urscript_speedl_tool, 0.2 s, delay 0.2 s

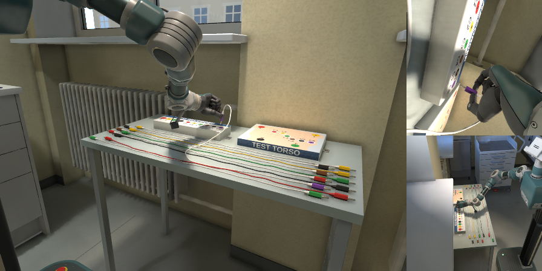R 84 248 973, 92 38 2, -2 0 100, 1, tips 18 35 106, 19 57 108, 6 46 62, -10 43 55, -22 43 50. Base. Camera 338, 0 32 95, 100 -1 0

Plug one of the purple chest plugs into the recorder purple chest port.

speedl(in_tool([0.017, -0.004, -0.003, 0.02, -0.32, -0.05]), a=5)
rq_move(255)
set_thumb([0.000, 0.000, 0.000])
set_index([0.000, 0.000, 0.000])
set_middle([0.000, 0.000, 0.000])
set_ring([0.000, 0.000, 0.000])
set_little([0.000, 0.000, 0.000])
set_base([0.000, 0.000, 0.00])
